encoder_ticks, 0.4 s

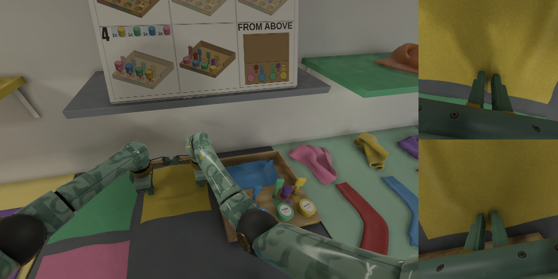R joints 42 -16 -10 61 130 122 65, 537 -67 14, 1 0 -100, 100 -2 1, 12. L joints 61 17 -67 66 86 -102 -17, 543 131 14, 0 0 -100, -100 3 0, 12. Torso joints 335. Base. Head -12 42. Camera 148 -17 598, 73 -16 -67, -21 -98 0
2526,1864,1939,2744,3531,3432,2792,12,2741,2244,1288,2794,3031,884,1856,12,335,0,0,2048,1911,2526

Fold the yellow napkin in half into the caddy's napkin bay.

2523,1865,1940,2745,3532,3429,2792,8,2739,2245,1288,2793,3028,887,1853,8,335,0,0,2048,1911,2526
